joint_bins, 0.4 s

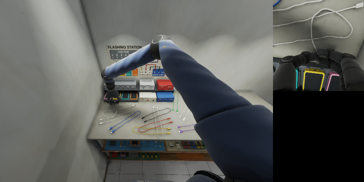R joints 101 2 -125 82 -57 14 86, 806 112 49, 1 0 -100, 7 100 0, 0, tips 0 -11 159, 15 5 158, -15 12 162. Torso joints 751. Base. Camera 142 -15 756, 75 -12 -65, -15 -99 0

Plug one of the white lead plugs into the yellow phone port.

127 134 130 135 134 116 133 0 128 128 128 128 128 128 128 128 128 128 128 128 128
